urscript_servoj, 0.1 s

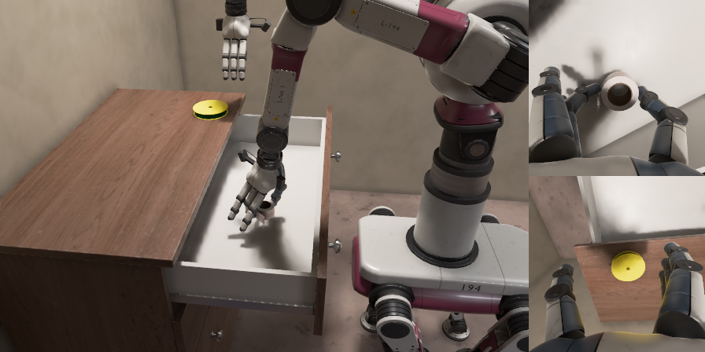R joints 131 21 37 76 134 67 121, 639 -218 300, 0 -1 -100, 1 100 -1, 126, tips 0 -76 145, 23 74 147, 0 74 147, -23 74 147. L joints 121 -7 8 102 14 -3 46, 523 129 53, 13 -11 -99, -65 -76 0, 50, tips 0 36 145, 23 -85 143, 0 -31 146, -23 -85 143. Torso joints 188. Camera 380 1049 755, 13 -83 -55, -99 -14 -2
servoj([2.2916, 0.3671, 0.6513, 1.3221, 2.3313, 1.1680, 2.1052]) # right
rq_move(0) # right
set_thumb([0.000, -0.076, 0.145]) # right
set_index([0.023, 0.074, 0.147]) # right
set_middle([0.000, 0.074, 0.147]) # right
set_ring([-0.023, 0.074, 0.147]) # right
servoj([2.1165, -0.1258, 0.1402, 1.7864, 0.2366, -0.0527, 0.8000]) # left
rq_move(154) # left
set_thumb([0.000, 0.036, 0.145]) # left
set_index([0.023, -0.085, 0.143]) # left
set_middle([0.000, -0.031, 0.146]) # left
set_ring([-0.023, -0.085, 0.143]) # left
set_torso([0.188])

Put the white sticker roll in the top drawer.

servoj([2.2906, 0.3671, 0.6514, 1.3215, 2.3318, 1.1687, 2.1047]) # right
set_middle([0.000, 0.074, 0.146]) # right
servoj([2.0511, -0.1249, 0.1359, 1.7459, 0.2342, -0.0247, 0.7938]) # left
rq_move(183) # left
set_thumb([0.000, 0.023, 0.142]) # left
set_middle([0.000, -0.012, 0.141]) # left
